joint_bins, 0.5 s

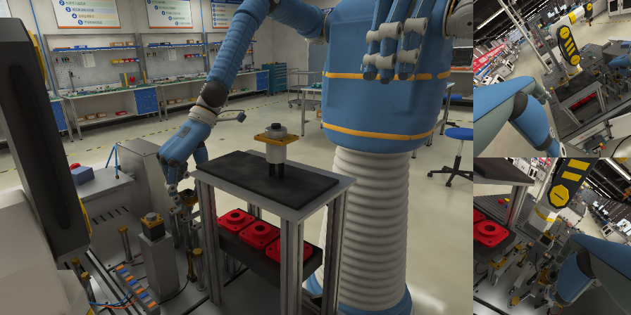R joints 107 -6 5 65 -64 -10 67, 914 -172 1093, 1 -3 -100, 100 -1 1, 25, tips 27 40 197, 27 110 199, 11 72 101, -18 68 90. L joints 153 37 29 112 -83 -42 61, 687 293 1449, 0 0 -100, -100 0 0, 154, tips 27 17 196, 37 -167 198, 7 -168 200, -22 -169 194. Torso joints 565. Camera 1330 514 1498, -63 -69 -35, -72 69 -6

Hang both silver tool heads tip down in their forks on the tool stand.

117 181 181 130 132 137 81 15 128 128 128 128 128 128 128 128 128 128 128 128 128 128 128 128 128 128 128 255 128 128 128 128 128 128 128 128 128 128 128 128 128
